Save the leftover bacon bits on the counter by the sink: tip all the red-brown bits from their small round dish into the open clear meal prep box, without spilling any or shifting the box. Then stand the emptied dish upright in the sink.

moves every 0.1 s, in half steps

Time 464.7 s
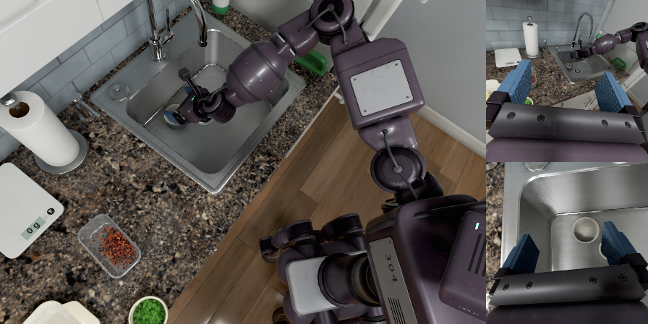C568 R479712380434564539550499587094e572635399 L522620221458507591591499542094e563688134

R510466493
R503486498
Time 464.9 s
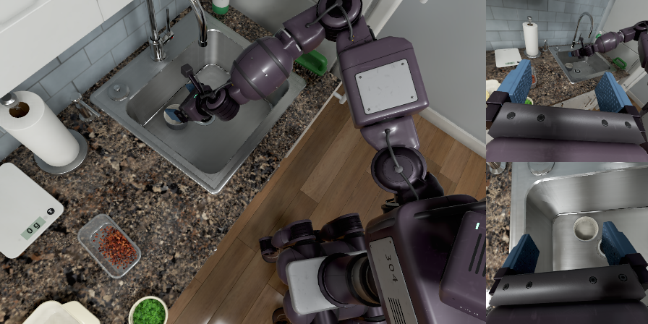C568 R480708379433564538550500587094e574633400 L522620221458507591591499542094e563688134

R500496500
hold
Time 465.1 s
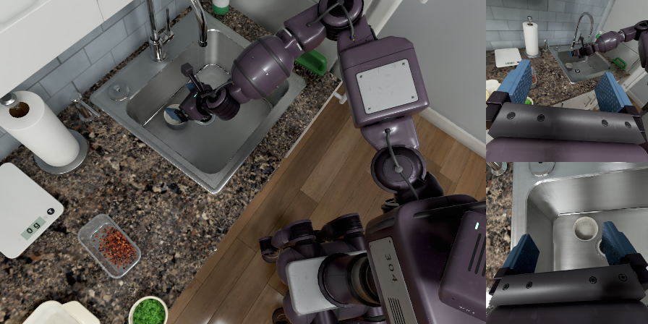C568 R480707379433564538550500587094e574632400 L522620221458507591591499542094e563688134

hold
R500500500
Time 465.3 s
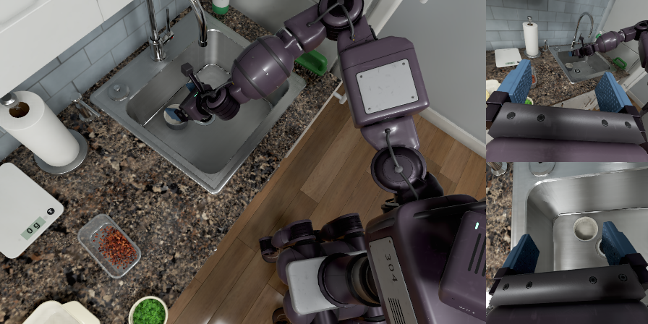C568 R480707379433564538550500587094e575632400 L522620221458507591591499542094e563688134

hold
hold
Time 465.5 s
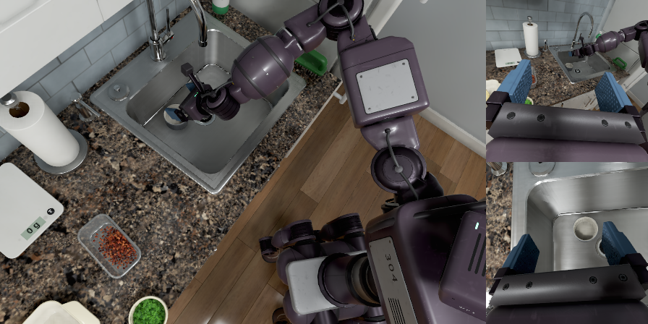C568 R480707379433564538550500587094e575632400 L522620221458507591591499542094e563688134

hold
hold
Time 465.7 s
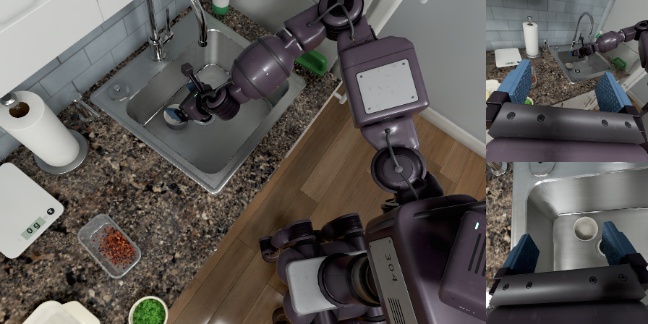C568 R480707379433564538550500587094e575632400 L522620221458507591591499542094e563688134

done
